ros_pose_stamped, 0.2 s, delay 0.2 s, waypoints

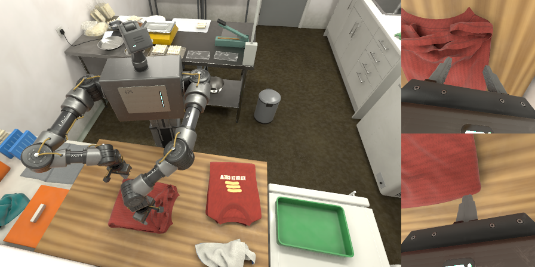R 335 -183 87, 0 0 -100, -19 -98 0, 0. L 553 -23 88, -1 0 -100, 90 -43 -1, 70. Base. Camera 864 252 1143, -61 0 -79, 4 100 -3
right_pose: {position: {x: 0.3355, y: -0.1833, z: 0.0872}, orientation: {x: -0.995, y: 0.098, z: 0.001, w: 0.002}}
right_gripper: {position: 0.0000}
left_pose: {position: {x: 0.5533, y: -0.0235, z: 0.0885}, orientation: {x: -0.845, y: -0.534, z: 0.002, w: 0.002}}
left_gripper: {position: 0.0697}
base: {forward: 0.0000, left: 0.0000, turn_left: 0.000}

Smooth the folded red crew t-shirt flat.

right_pose: {position: {x: 0.3312, y: -0.1895, z: 0.0704}, orientation: {x: -0.995, y: 0.098, z: 0.001, w: 0.002}}
left_pose: {position: {x: 0.5548, y: -0.0230, z: 0.0754}, orientation: {x: -0.819, y: -0.574, z: 0.002, w: 0.002}}
base: {forward: 0.0000, left: 0.0000, turn_left: 0.001}
